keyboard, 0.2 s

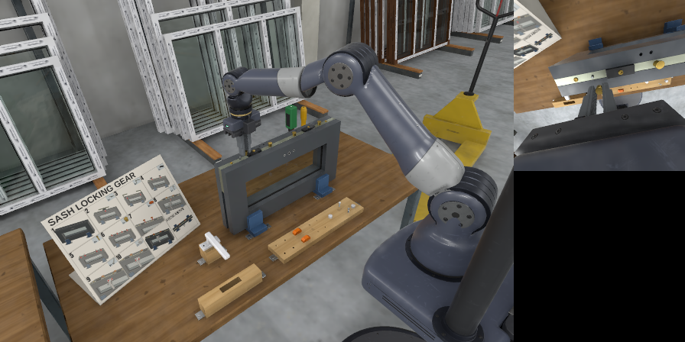R -70 560 921, 1 100 -1, 74 0 67, 13. Base. Camera 1629, -3 57 82, 100 6 0

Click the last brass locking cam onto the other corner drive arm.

> a12 f5 w6 e4 x13
